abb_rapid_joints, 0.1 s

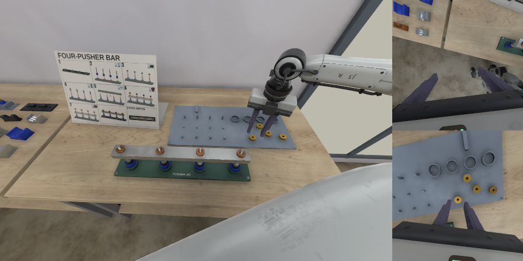R joints 99 75 -105 114 -90 84 -100, 393 -368 59, -1 0 -100, -67 -74 0, 40. L joints -12 118 22 97 118 -94 17, 392 442 257, 0 0 -100, 0 -100 0, 128. Torso joints 383. Base. Head -20 50. Camera 143 -27 480, 60 -22 -77, -34 -94 0
T_ROB_R: MoveAbsJ [99.2,75.4,-104.7,113.5,-89.8,84.0,-99.8], vmax, fine, tool0;
T_ROB_R: g_MoveTo 39.6;
T_ROB_L: MoveAbsJ [-12.3,117.9,22.4,97.2,118.1,-94.1,16.7], vmax, fine, tool0;
T_ROB_L: g_MoveTo 128.0;
Set_torso [383.4];
Set_base [0.0,0.0,0.0];
Set_head [-20.0,49.9];

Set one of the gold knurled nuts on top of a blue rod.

T_ROB_R: MoveAbsJ [98.6,75.5,-104.9,112.6,-90.5,83.2,-100.7], vmax, fine, tool0;
Set_head [-19.9,49.9];
